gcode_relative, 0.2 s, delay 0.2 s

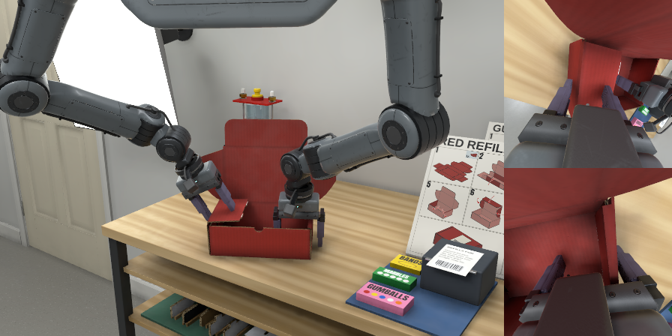R 368 -97 16, 14 0 -99, -4 -100 0, 93. L 370 102 92, 21 -44 -87, -9 -90 43, 58. Base. Camera -851 -106 588, 95 10 -30, 9 -100 -2

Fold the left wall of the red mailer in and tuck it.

T1 G91 G1 X0.0 Y0.0 Z0.0 A0.0 B0.0 C0.0 S93.7
T2 G91 G1 X1.9 Y-2.8 Z-2.1 A3.5 B-2.6 C1.3 S58.0
